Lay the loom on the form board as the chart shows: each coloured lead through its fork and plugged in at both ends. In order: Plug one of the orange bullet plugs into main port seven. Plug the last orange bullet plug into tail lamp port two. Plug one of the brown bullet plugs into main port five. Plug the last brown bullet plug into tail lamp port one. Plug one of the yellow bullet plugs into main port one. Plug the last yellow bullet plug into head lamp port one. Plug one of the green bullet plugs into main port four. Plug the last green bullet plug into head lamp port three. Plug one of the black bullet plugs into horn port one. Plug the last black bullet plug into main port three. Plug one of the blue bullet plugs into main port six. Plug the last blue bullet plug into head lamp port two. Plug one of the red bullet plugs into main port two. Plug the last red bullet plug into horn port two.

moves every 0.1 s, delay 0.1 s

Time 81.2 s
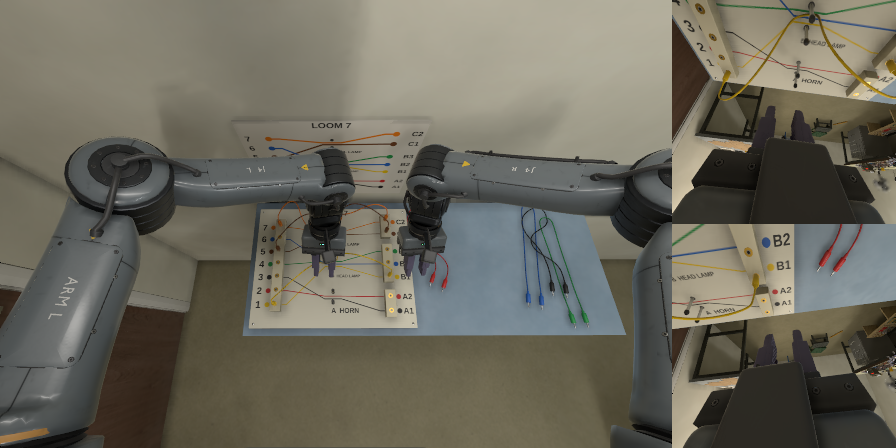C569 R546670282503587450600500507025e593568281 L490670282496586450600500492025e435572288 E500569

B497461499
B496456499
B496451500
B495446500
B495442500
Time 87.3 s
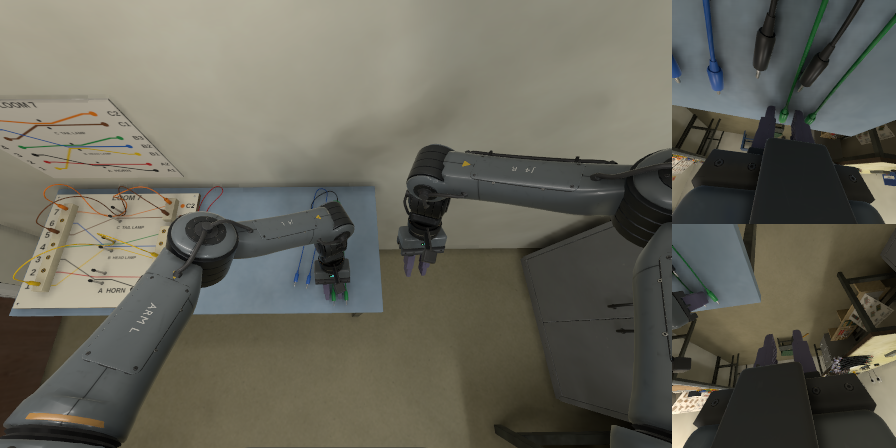C569 R546670282503587450600500507025e593568281 L496711273503586450600500506025e445604278 E500569

hold
hold
hold
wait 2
R495503500 L499490502
R490508500 L498479504500502500500
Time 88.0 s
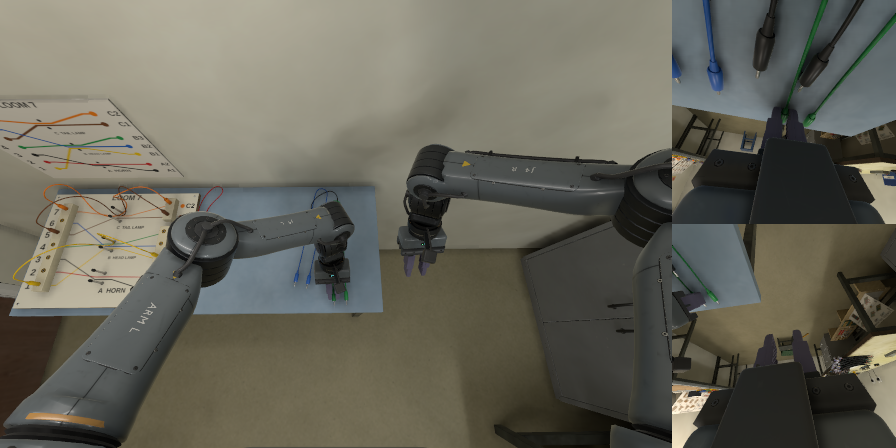C569 R546670282503587450600500507025e593568281 L496711273503586450600500506010e445604278 E500569

R483512501 L494466507500504500500
R479514501 L490459507500506500500
R478516500 L477463508500511500500e482471512
R478516500 L464471507499515500500e484466512
R478516500 L457479509499516500500e485467510
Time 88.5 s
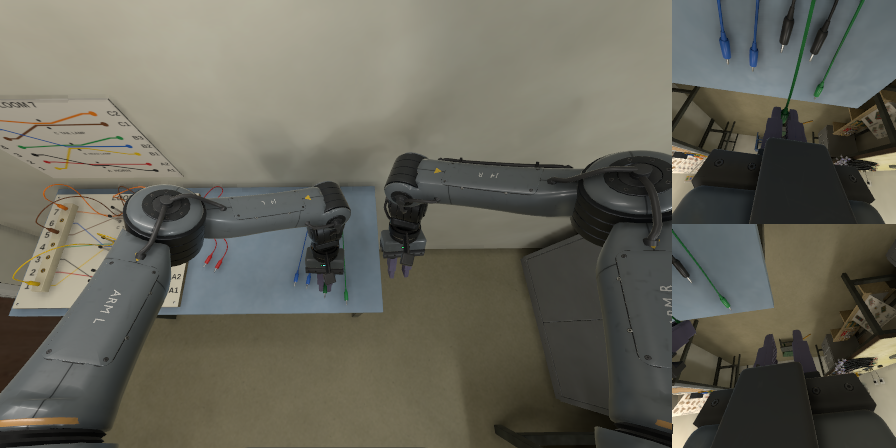C569 R536677282504587450600500507025e585573284 L488692277496587451600500492010e436592284 E500569

R478516501 L454486513500516500500e486474507
R478516500 L453492518500516501500
R478516500 L454496521499516501500
R478516500500501500500 L456498525500516500500
R478516501 L458499527500515500500
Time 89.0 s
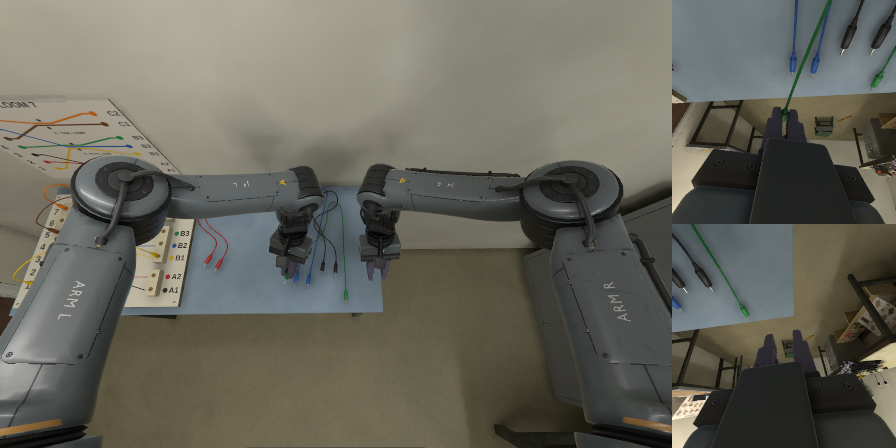C569 R524687283503587450600500507025e572581285 L463686286481586453593499462010e429579287 E500569

R478516501 L460500530500515500500
R479516500 L463500533500515500500e508492502
R479516500 L466500537501515501500
R479516501 L469500539501515501500
R480516501 L471500540500514500500
